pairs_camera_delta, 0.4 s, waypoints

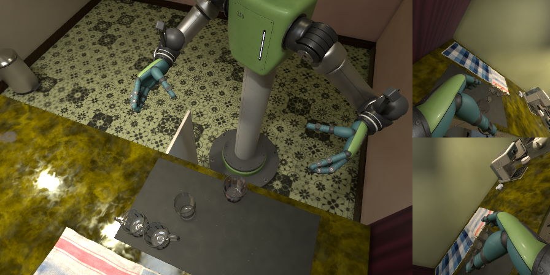R -155 -109 736, 27 91 -32, -95 30 6, 96, tips 15 -12 123, 21 106 124, 4 106 125, -13 107 122, -28 104 102. L 284 23 667, -94 6 34, 7 -93 36, 96, tips 15 12 123, 21 -106 124, 4 -106 125, -13 -107 122, -28 -104 102. Camera 877, -4 -53 -85

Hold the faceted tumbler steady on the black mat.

R: position x=+41 y=+158 z=-13 rotation rx=+13.1 ry=-15.9 rz=-1.6 | L: position x=-87 y=+101 z=+51 rotation rx=-10.6 ry=+18.7 rz=-1.5
